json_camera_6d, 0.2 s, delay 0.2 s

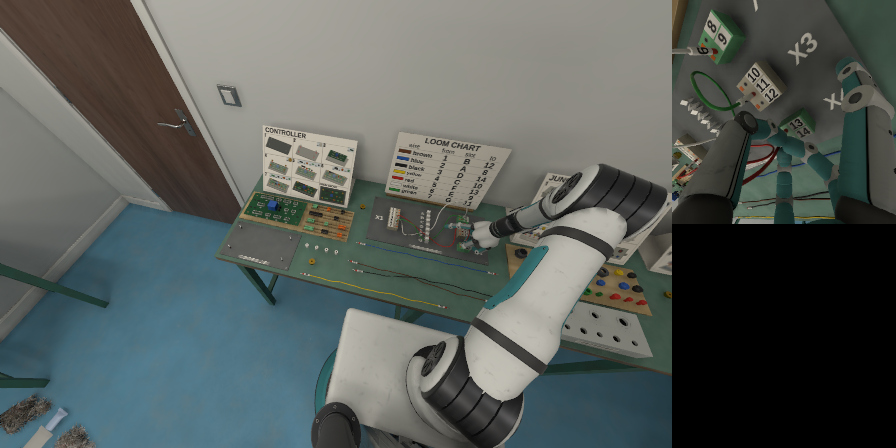R 523 73 982, -22 34 92, -37 84 -40, 0, tips 0 -8 133, 91 -30 144, 5 3 130, -6 9 135, -90 -29 144. Base. Camera 1760, 0 -55 -83
{"arm": {"position": [0.523, 0.073, 0.982], "rotation": [0.905, 0.421, 0.058, -0.366, 0.841, -0.398], "gripper": 0.000, "thumb": [0.000, -0.008, 0.133], "index": [0.091, -0.030, 0.144], "middle": [0.005, 0.003, 0.130], "ring": [-0.006, 0.009, 0.135], "little": [-0.090, -0.029, 0.144]}, "base": [0.000, 0.000, 0.000]}

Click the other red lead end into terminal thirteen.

{"arm": {"position": [0.523, 0.072, 0.980], "rotation": [0.905, 0.421, 0.058, -0.366, 0.841, -0.398], "gripper": 0.019, "thumb": [0.000, -0.018, 0.133], "index": [0.110, -0.036, 0.131], "middle": [0.010, 0.013, 0.132], "ring": [-0.010, 0.014, 0.132], "little": [-0.112, -0.037, 0.129]}, "base": [0.000, 0.000, 0.000]}
